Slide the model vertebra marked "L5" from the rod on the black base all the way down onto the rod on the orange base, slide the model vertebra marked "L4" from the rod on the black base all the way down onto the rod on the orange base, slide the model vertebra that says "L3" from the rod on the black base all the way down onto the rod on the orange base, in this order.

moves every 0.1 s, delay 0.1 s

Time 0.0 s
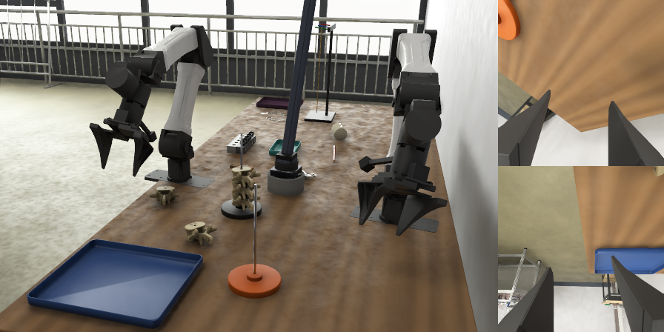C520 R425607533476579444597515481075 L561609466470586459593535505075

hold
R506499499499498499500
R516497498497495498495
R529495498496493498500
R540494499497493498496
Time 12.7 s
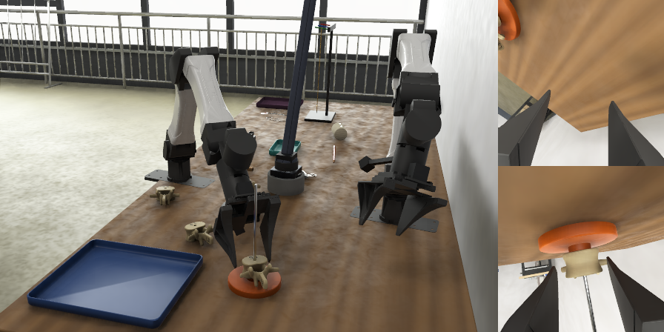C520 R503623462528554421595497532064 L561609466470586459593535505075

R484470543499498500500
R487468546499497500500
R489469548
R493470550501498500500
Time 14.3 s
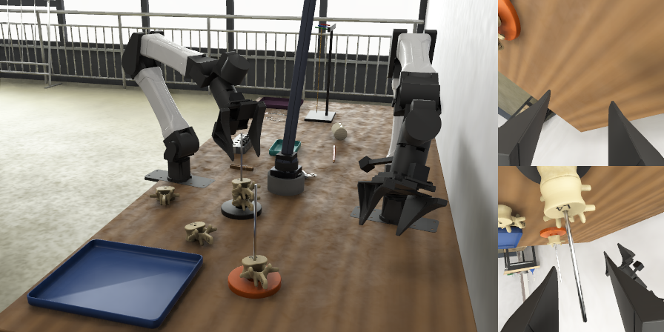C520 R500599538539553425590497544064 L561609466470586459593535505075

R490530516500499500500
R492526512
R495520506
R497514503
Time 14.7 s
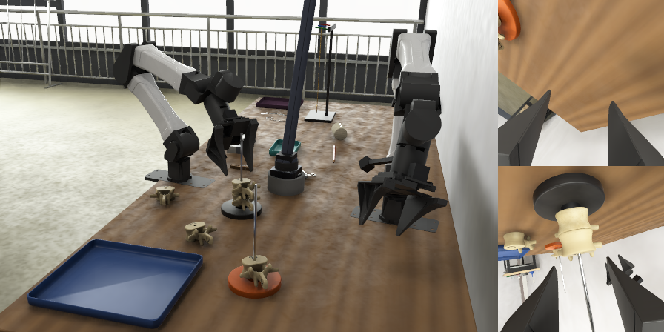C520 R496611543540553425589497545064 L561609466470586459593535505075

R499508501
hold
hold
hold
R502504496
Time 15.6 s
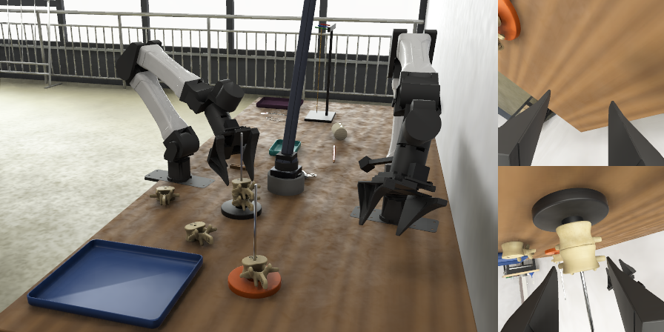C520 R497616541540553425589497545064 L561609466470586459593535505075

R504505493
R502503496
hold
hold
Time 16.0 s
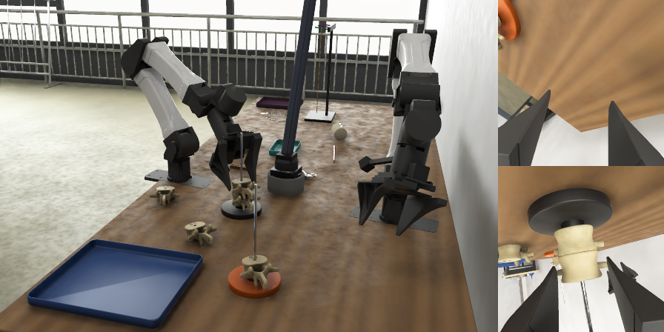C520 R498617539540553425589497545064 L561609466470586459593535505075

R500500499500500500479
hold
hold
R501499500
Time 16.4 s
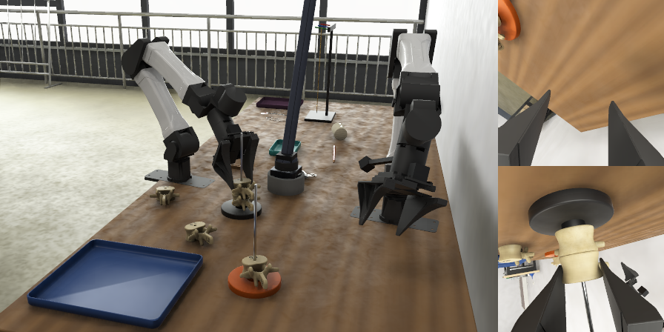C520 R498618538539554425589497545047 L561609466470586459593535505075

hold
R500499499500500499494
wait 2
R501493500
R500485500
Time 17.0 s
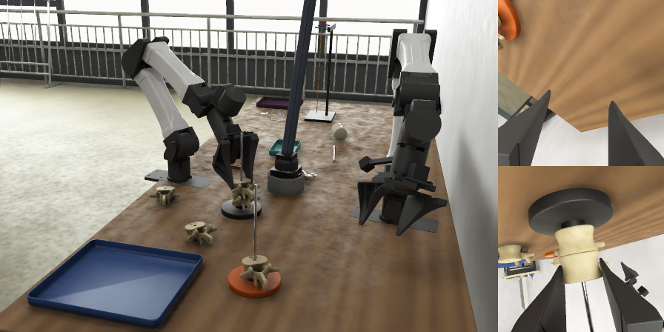C520 R498618538540554425589497545047 L561609466470586459593535505075

R500474499
R501466499
R500460499
R500456499
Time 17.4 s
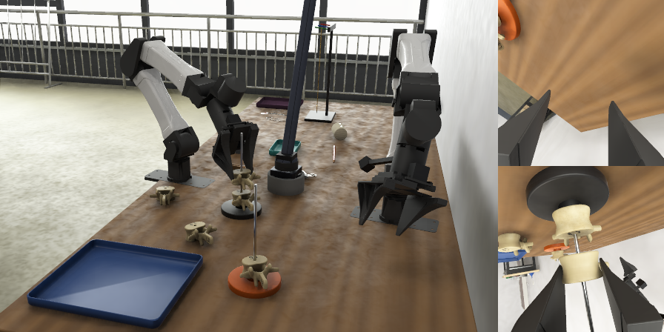C520 R498610538540554426589497545047 L561609466470586459593535505075

R500454499
R500454500
R500454500
R499454498
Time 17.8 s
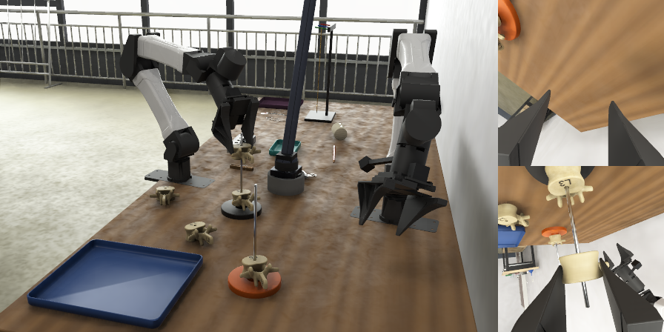C520 R498593538540554426589497546047 L561609466470586459593535505075

R500455494
R501458487
R502466470498502499500
R504473454498503499500
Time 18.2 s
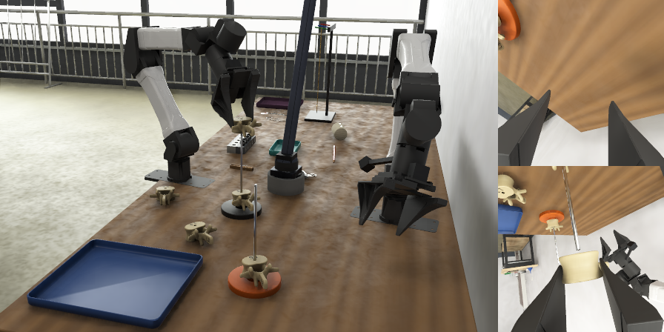C520 R498577536540555426589497546047 L561609466470586459593535505075

R505482444498503500500
R505486441498503499500
R505489442498503499500
R504490441498503499500
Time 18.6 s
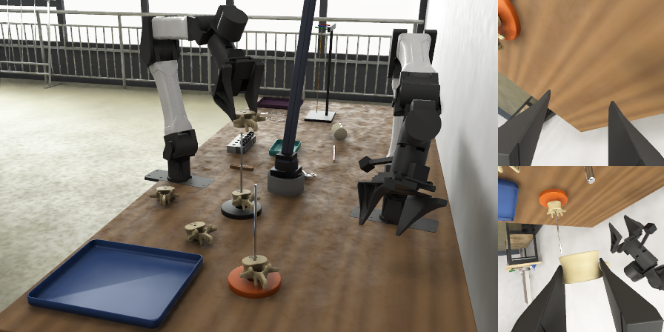C520 R499571517537554424591498542047 L561609466470586459593535505075

R504492441497503499500
R503494440498503499500
R504496440498503499500
R505497440498503499500
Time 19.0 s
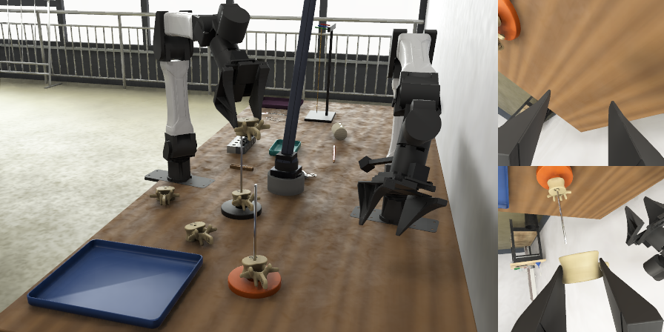C520 R501569495534553422592498538047 L561609466470586459593535505075

R505500445498503500500
R505501448
R504502455499502499500
R502503461499502499500
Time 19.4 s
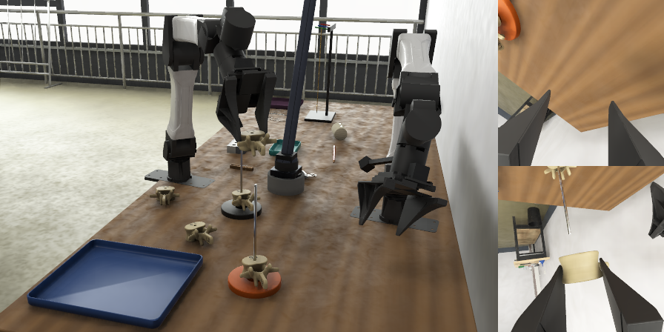C520 R503569473531552420594498535047 L561609466470586459593535505075

R502506469499502500500
R502507475
R502508484
R500507491
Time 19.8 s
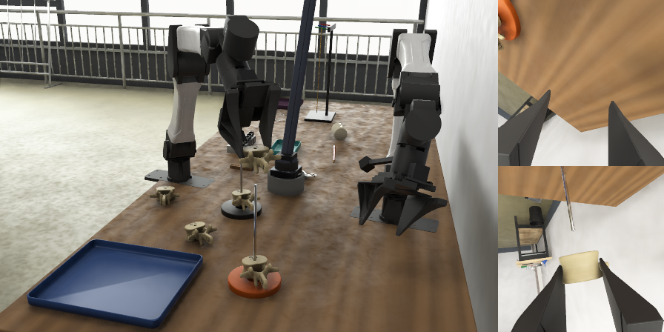C520 R504572460529552420594498533047 L561609466470586459593535505075

R500503495
hold
hold
hold
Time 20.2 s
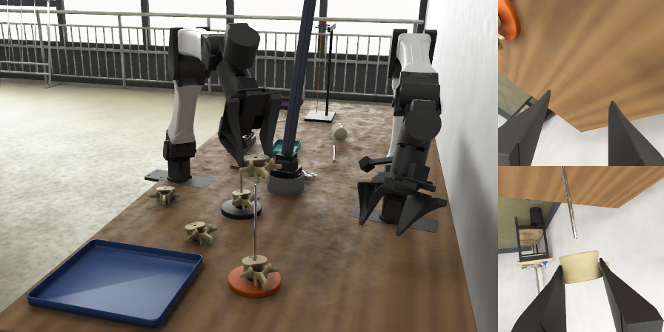C520 R504575459529552420595498533047 L561609466470586459593535505075

R500502498
R500507497
R499510497499499500500
R500507498
R500504498
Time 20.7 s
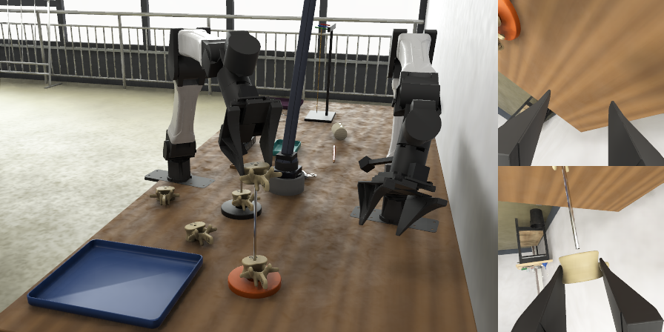C520 R504578458529553420594498533047 L561609466470586459593535505075

R499503499
R499501499
R500500498
hold
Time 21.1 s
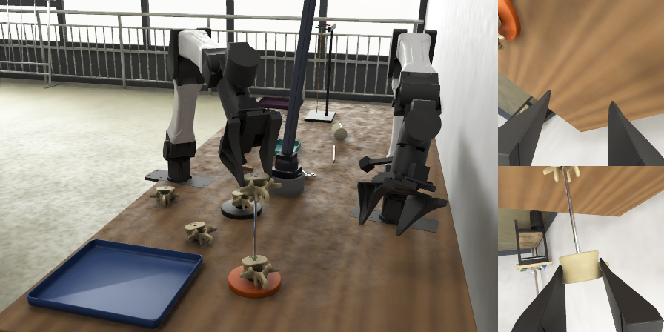C520 R504584458529553421594498533047 L561609466470586459593535505075

hold
hold
R500501499
R500510498
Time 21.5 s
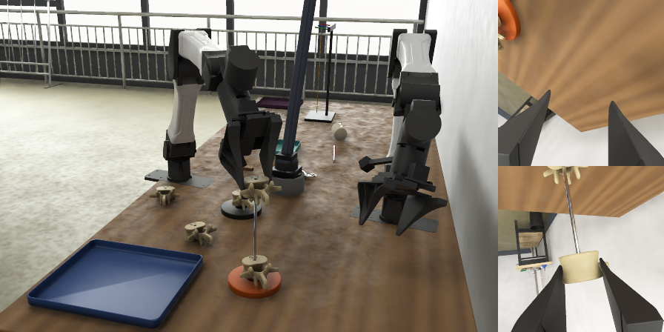C520 R504585458529553420594498533047 L561609466470586459593535505075

R499521497
R501527497
R499531497
R500532497
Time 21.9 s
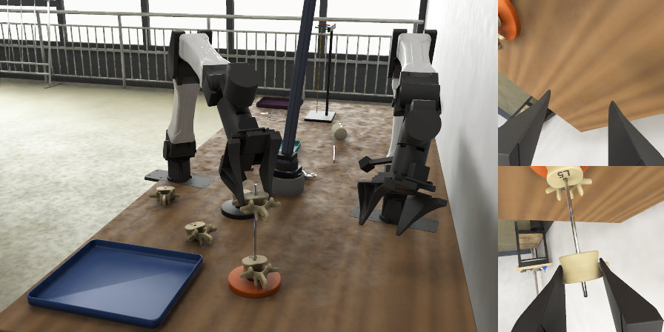C520 R505594458529553420594498533047 L561609466470586459593535505075

R501532497
R500532497
R499529497
R500525498
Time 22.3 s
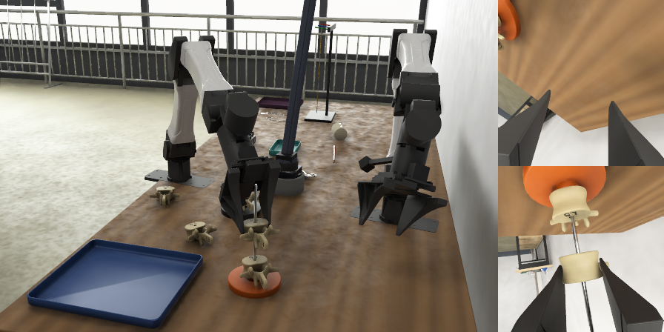C520 R505607458529552420594498533047 L561609466470586459593535505075

R500518498
R499513497
R500509497
R500506497
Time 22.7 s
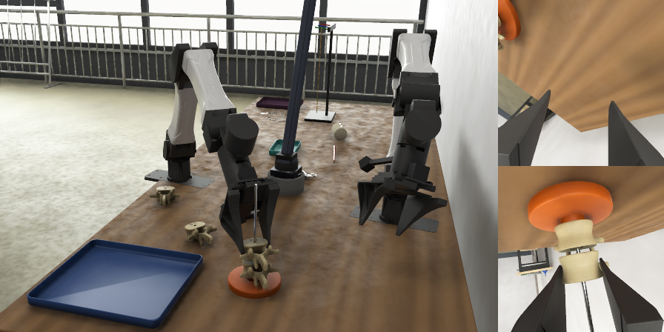C520 R505616458529552420594498533047 L561609466470586459593535505075

R501503498
hold
hold
R501500500500500500500
hold
hold
hold
R500500500
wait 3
R501500500500500500517
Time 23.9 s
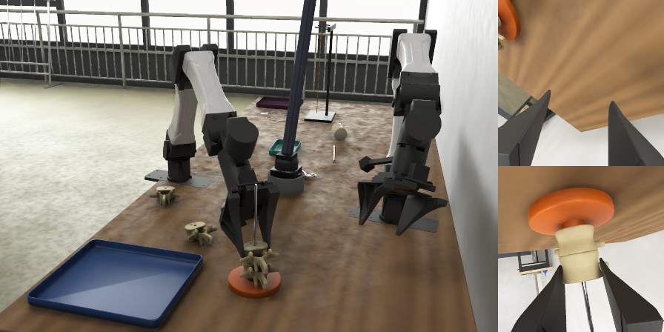C520 R505617458530552420594498534047 L561609466470586459593535505075

hold
hold
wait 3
R495497507499500500500
R490493516
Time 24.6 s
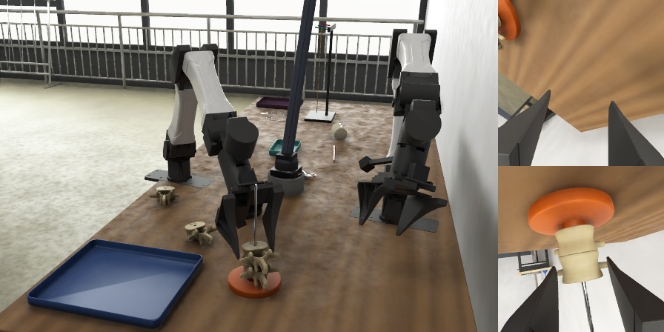C520 R505617458530552420594498534064 L561609466470586459593535505075

R488488529
R486482537500499500500
R486476543
R488473546500498500500
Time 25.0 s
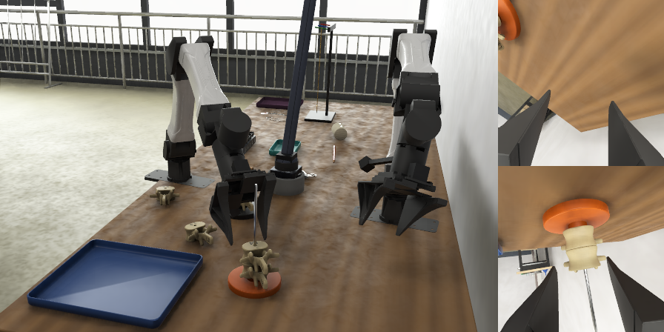C520 R501613468530552420594498534064 L561609466470586459593535505075

R489472548
R493472549501498500500
R497472550501498500500
R499472550501498500500
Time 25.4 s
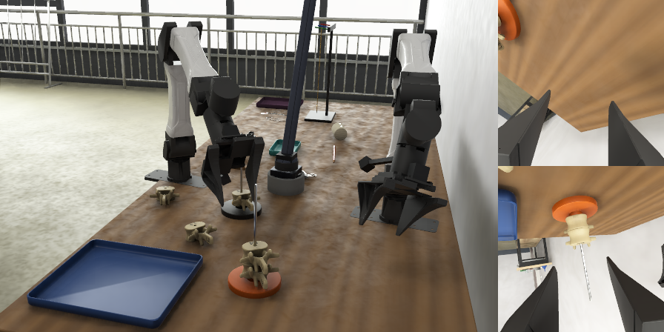C520 R497601486532551420593498536064 L561609466470586459593535505075

R501472550
R503473550501499500500
R504478552501498500500
R504487553
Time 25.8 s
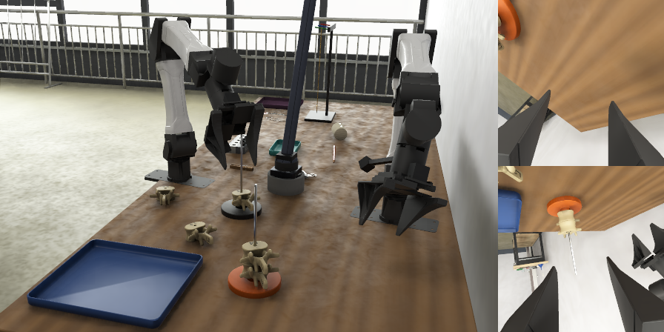C520 R498589505534551421592498538064 L561609466470586459593535505075

R504502553502499501500
R502516551502499501500
R499530545
R496539538501499500500
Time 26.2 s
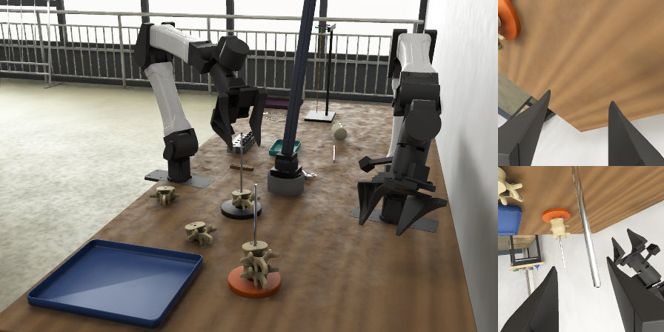C520 R500587524536552423591497541064 L561609466470586459593535505075

R494544531
R494544525500499500500
R494540518
R494535514
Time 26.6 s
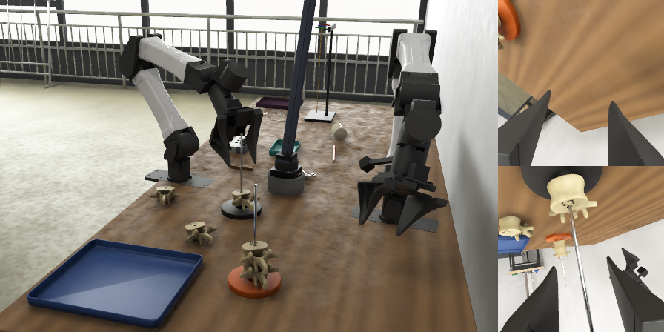C520 R498604539537553424591497542064 L561609466470586459593535505075

R495530510
R496526508
R497521504
R498515502
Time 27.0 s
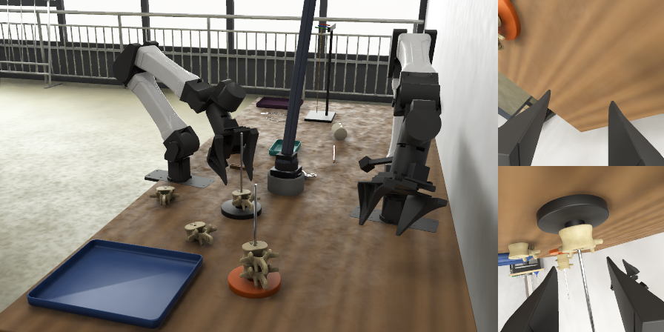C520 R496617544537553424591497542064 L561609466470586459593535505075

R500508501
hold
R500502500
R499502500501500500500
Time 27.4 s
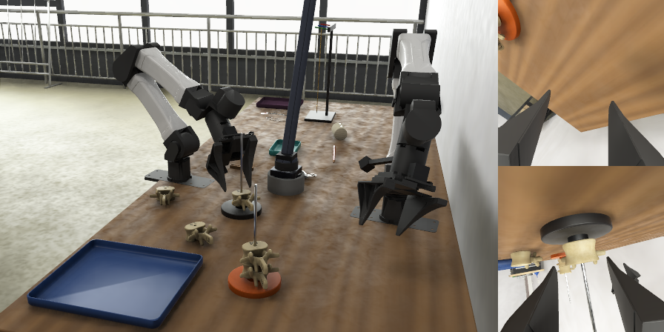C520 R496620544537553424591497542064 L561609466470586459593535505075

hold
hold
R502504496
R504508492
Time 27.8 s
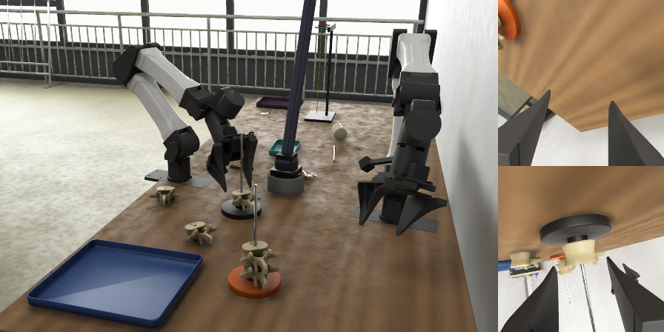C520 R496621544538553424591496542064 L561609466470586459593535505075

R505510489
R505509489
R504507491
R503506493
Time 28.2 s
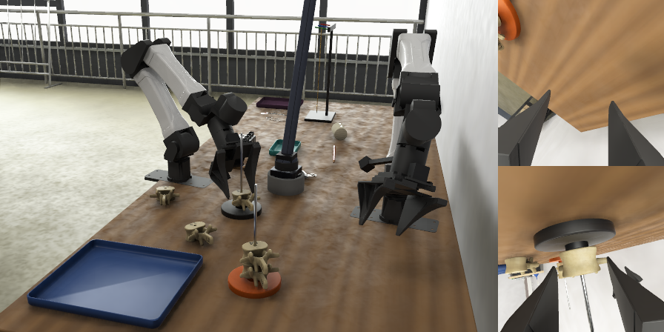C520 R498624540537553424591496542064 L561609466470586459593535505075

hold
hold
R500501500
R500501500500499501479
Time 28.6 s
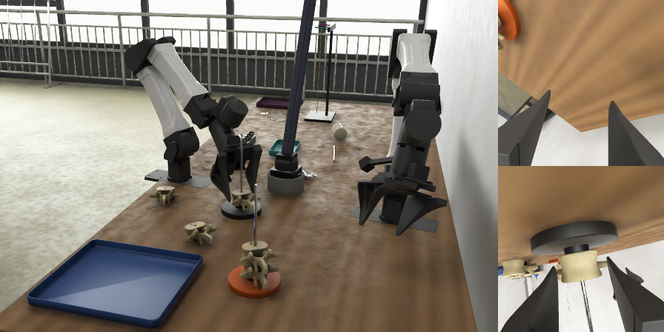C520 R499625538537553424591496542064 L561609466470586459593535505075

hold
R500500500500500500500
hold
hold
R500500499500500500494
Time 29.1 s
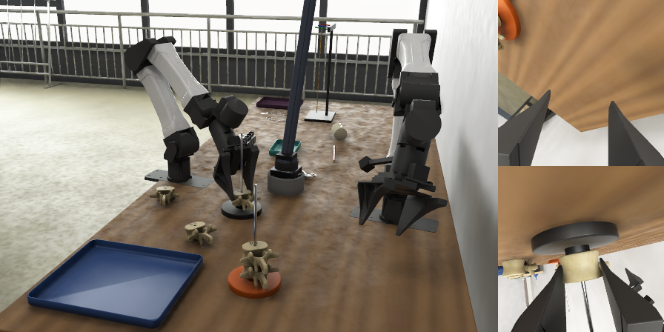C520 R499625539537554424590497543047 L561609466470586459593535505075

hold
hold
R500494500
R500486500
R500474499
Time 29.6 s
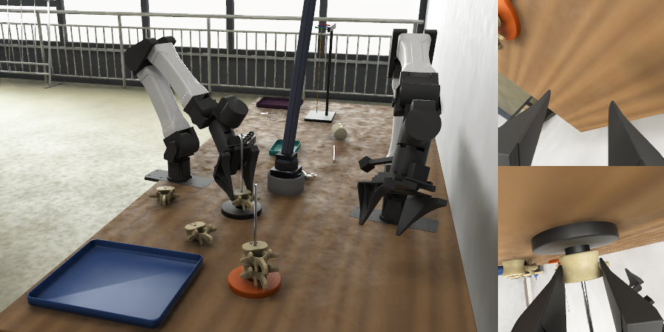C520 R498625538537554424591497542047 L561609466470586459593535505075

R500465499
R500458499
R500454499
R500452499
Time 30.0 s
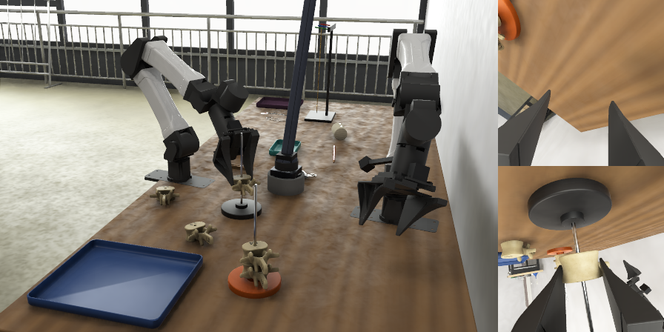C520 R498613538537554425590497543047 L561609466470586459593535505075

R500451499
R500451500
R500450500
R499451500
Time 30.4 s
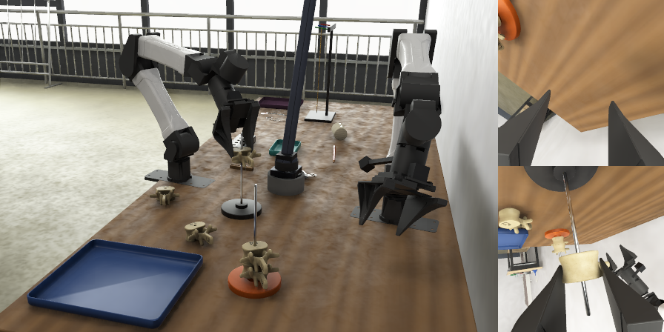C520 R498595538537554425590497543047 L561609466470586459593535505075

R500453498
R500459484499501499500
R502464469499502499500
R503473453498503500500
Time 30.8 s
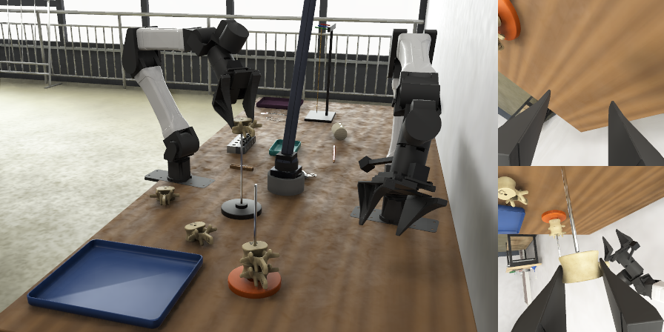C520 R498578536537554425590497543047 L561609466470586459593535505075

R505480444498503500500
R505486439498503499500
R505489437498503499500
R505491436498503499500
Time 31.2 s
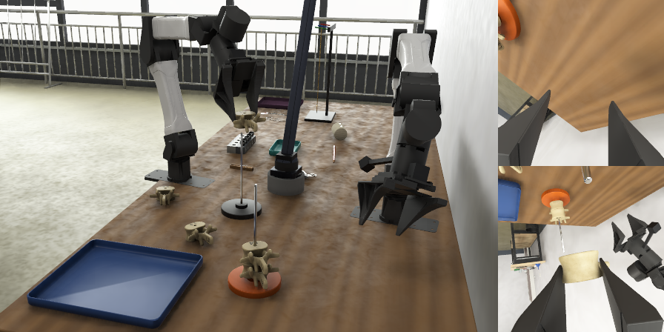C520 R499571516534554423592498539047 L561609466470586459593535505075

R505493436498503499500
R504495437498503499500
R504497437498503499500
R505498439498503499500
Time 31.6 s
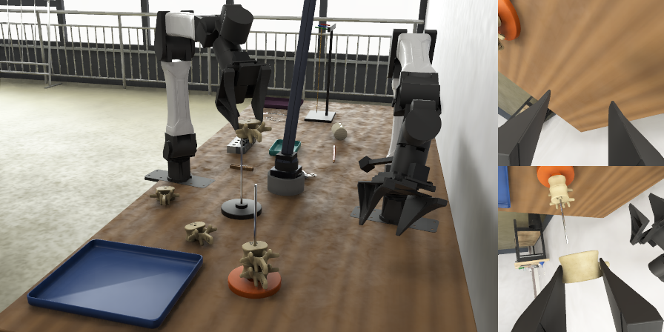C520 R501569495532553421593498536047 L561609466470586459593535505075

R505500442
R504502448499502500500
R503505455499502500500
R503507464499502499500
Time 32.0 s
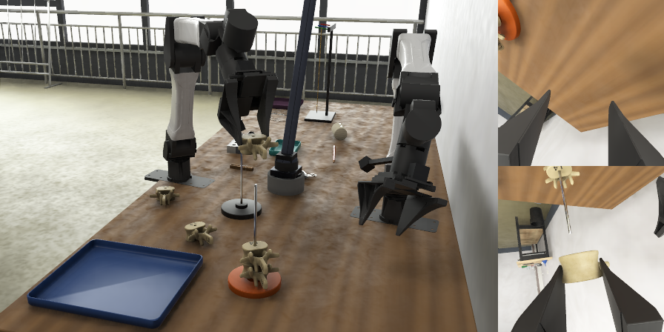C520 R503570472529552420594498533047 L561609466470586459593535505075

R502508472
R501508482499501500500
R501508490
R500504495
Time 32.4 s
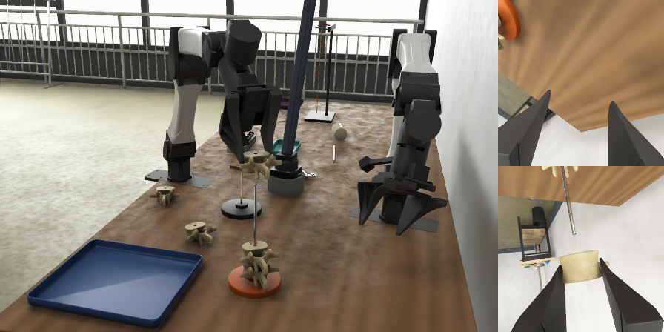C520 R504574459527552419595498530047 L561609466470586459593535505075

hold
hold
hold
R499503498
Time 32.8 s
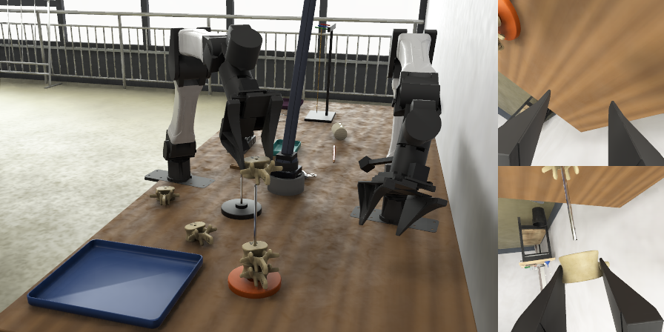C520 R504575458527552419595498530047 L561609466470586459593535505075

R499507498
R499509499
R499505499
R499501498
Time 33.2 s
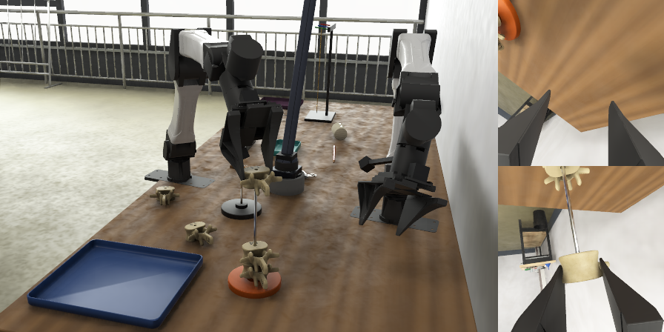C520 R504581458527553420595498530047 L561609466470586459593535505075

R499499498
R499499498
R499499498
hold
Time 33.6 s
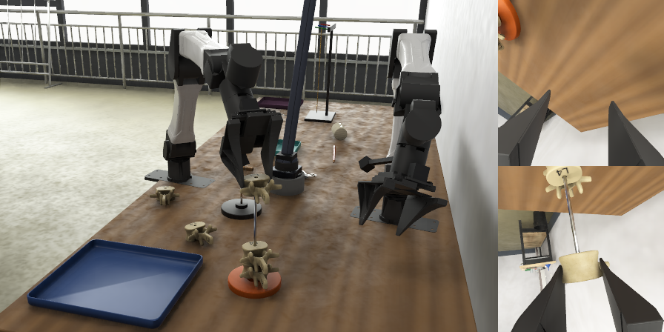C520 R504584458527553420595498530047 L561609466470586459593535505075

hold
hold
R499501499
R499511499
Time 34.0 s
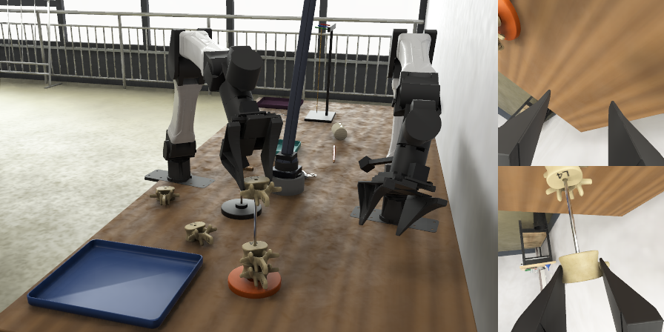C520 R504585458527553420595498530047 L561609466470586459593535505075

R499521498
R499527498
R499529497
R501528498
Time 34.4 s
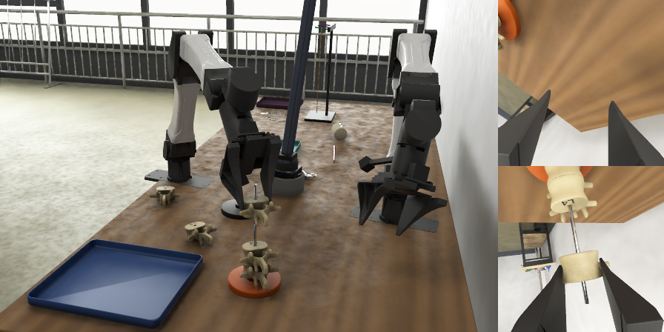C520 R504596458527553419595498530047 L561609466470586459593535505075

R499525497
R499523497
R500520497
R498516497
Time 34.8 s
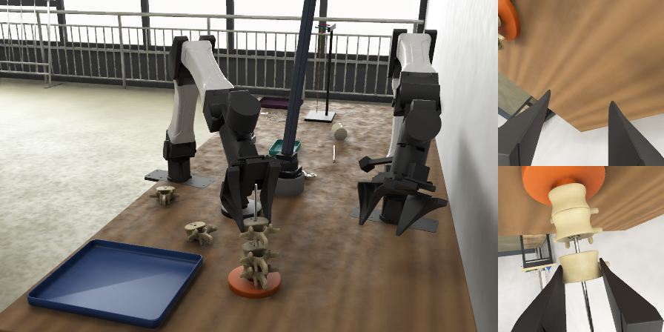C520 R505606458527552419595498530047 L561609466470586459593535505075

R500511498
R500507498
hold
hold
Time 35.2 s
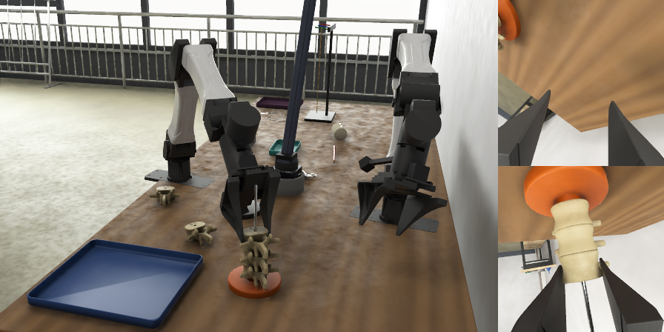C520 R505610458527552419595498530047 L561609466470586459593535505075

R500500500500500500500
hold
hold
hold
R500501500500500500517
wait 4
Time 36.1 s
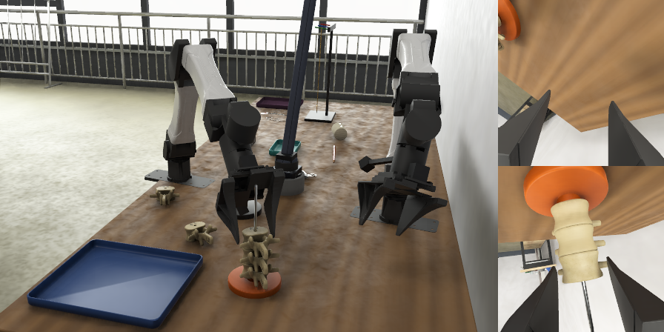C520 R505610458527552419595498530064 L561609466470586459593535505075

hold
R498496504
R496491509
R493483517
R491477522
R492474524499500500500
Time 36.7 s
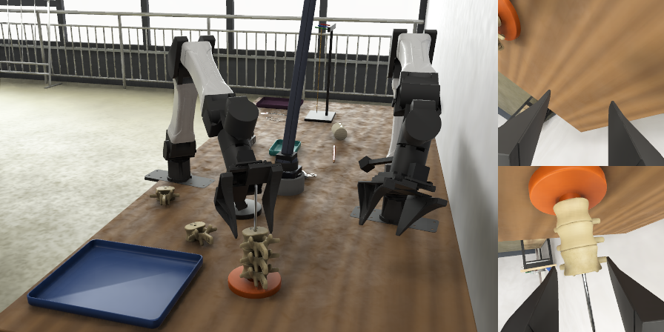C520 R503607461527552419595498530064 L561609466470586459593535505075

R492477522
R494482519
R496487516
R497493510
